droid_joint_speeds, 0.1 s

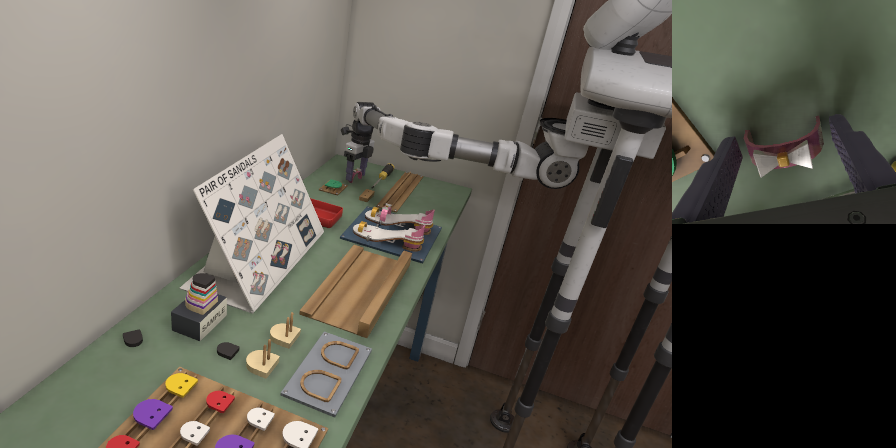R joints -16 91 97 68 -93 -84 -37, 845 -195 24, 1 1 -100, -26 -97 -1, 69. Torso joints 601. Base. Camera 308 1489 761, 29 -83 -47, -92 -38 11

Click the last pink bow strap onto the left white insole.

[0.00, 0.00, 0.00, 0.00, 0.00, 0.00, 0.00, 0.57, 0.000, 0.000, 0.000, 0.00]
